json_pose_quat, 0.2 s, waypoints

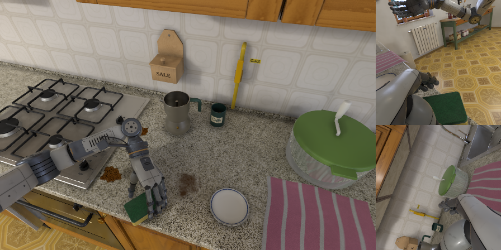R 515 -83 264, 12 98 17, 97 -8 -22, 96, tips 15 -12 123, 21 106 124, 4 106 125, -13 107 122, -28 104 102. L 377 238 42, -37 -33 -87, -35 92 -20, 91, tips 15 6 124, 21 -100 125, 4 -100 125, -12 -101 122, -28 -100 105. Camera 373 -79 649, 32 63 -71, 89 -46 -1
{"right": {"position": [0.515, -0.083, 0.264], "rotation": [0.570, -0.527, -0.369, -0.511], "gripper": 0.096, "thumb": [0.015, -0.012, 0.123], "index": [0.021, 0.106, 0.124], "middle": [0.004, 0.106, 0.125], "ring": [-0.013, 0.107, 0.122], "little": [-0.028, 0.104, 0.102]}, "left": {"position": [0.377, 0.238, 0.042], "rotation": [0.217, 0.150, -0.955, 0.138], "gripper": 0.091, "thumb": [0.015, 0.006, 0.124], "index": [0.021, -0.100, 0.125], "middle": [0.004, -0.100, 0.125], "ring": [-0.012, -0.101, 0.122], "little": [-0.028, -0.100, 0.105]}}

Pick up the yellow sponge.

{"left": {"position": [0.377, 0.238, 0.033], "rotation": [0.217, 0.155, -0.954, 0.136], "thumb": [0.015, 0.006, 0.125], "middle": [0.004, -0.101, 0.125], "ring": [-0.013, -0.101, 0.122]}}
